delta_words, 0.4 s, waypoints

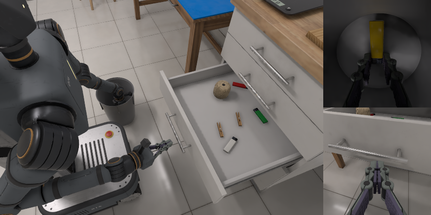R 23 739 352, 77 31 56, 59 0 -81, 0. L -284 1194 836, 0 100 0, 60 0 -80, 22. Camera 1235, 0 81 58, 100 0 0

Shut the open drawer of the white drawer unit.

R right 3 down 1 away 1 tipaway 0 L left 1 down 4 near 1 tipaway 0 open 28
